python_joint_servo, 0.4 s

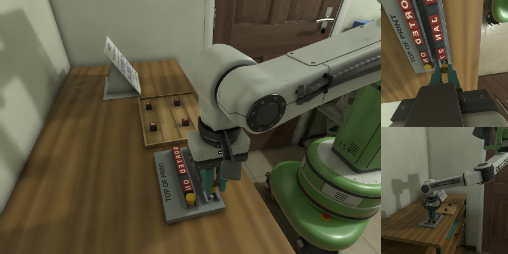R joints -77 75 98 66 -79 -77 95, 765 362 66, 0 0 -100, -100 -7 0, 18. Torso joints 533. Base. Camera 863 634 412, -15 -79 -59, -98 18 0
arm.servo_j([-1.345, 1.302, 1.702, 1.149, -1.372, -1.348, 1.652])
arm.gripper.move(0.018)
torso.move(0.533)
base.move(0.000, 0.000, 0.000)

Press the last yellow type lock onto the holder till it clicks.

arm.servo_j([-1.340, 1.271, 1.705, 1.121, -1.357, -1.322, 1.669])
arm.gripper.move(0.000)
